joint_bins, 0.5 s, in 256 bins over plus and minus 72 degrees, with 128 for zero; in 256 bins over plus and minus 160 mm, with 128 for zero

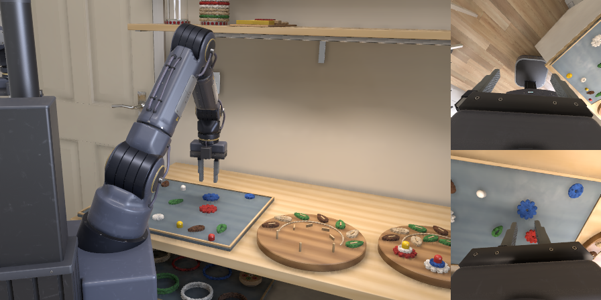R joints 24 23 -9 100 -18 49 4, 397 -441 86, -1 0 -100, -41 -91 0, 36. L joints -31 19 -7 88 -16 81 28, 431 112 291, 0 0 -100, 0 -100 0, 110. Torso joints 492. Base. Camera -940 -178 582, 93 -22 -28, -23 -97 2

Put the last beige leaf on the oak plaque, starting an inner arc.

109 150 137 102 122 140 127 84 128 128 128 128 128 128 128 255 128 128 128 128
